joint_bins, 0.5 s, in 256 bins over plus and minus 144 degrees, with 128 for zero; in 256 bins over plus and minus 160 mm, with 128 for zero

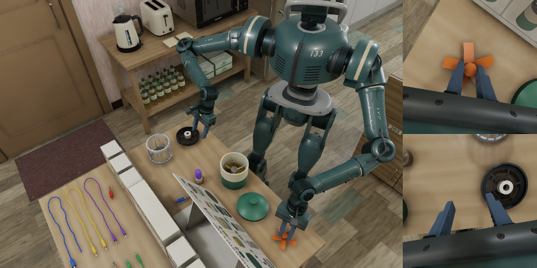R joints 39 70 -61 128 -132 83 73, 374 -313 908, 26 -15 -96, -29 -96 7, 54. L joints 52 31 -67 73 -137 63 40, 597 199 825, 40 -1 -92, -4 -100 -1, 20. Torso joints 458. Base. Camera 1155 267 1944, -55 -40 -73, -53 84 -6

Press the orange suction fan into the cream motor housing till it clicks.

118 141 126 128 119 111 140 126 128 128 128 128 128 128 128 26 128 128 128 128
